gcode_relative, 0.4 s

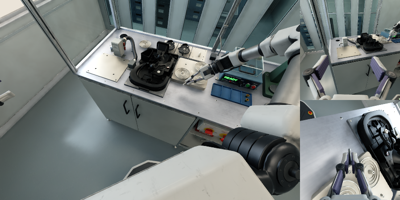R 494 -436 924, 25 70 -67, 85 17 49, 7. L 617 359 1129, 51 -86 -7, -86 -50 -6, 96. Camera 120 -27 1516, 49 -21 -85, -39 -92 0

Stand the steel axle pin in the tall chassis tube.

T1 G91 G1 X53.3 Y-8.5 Z23.4 A-16.0 B-19.0 C24.1 S0.0
T2 G91 G1 X-0.5 Y0.2 Z0.2
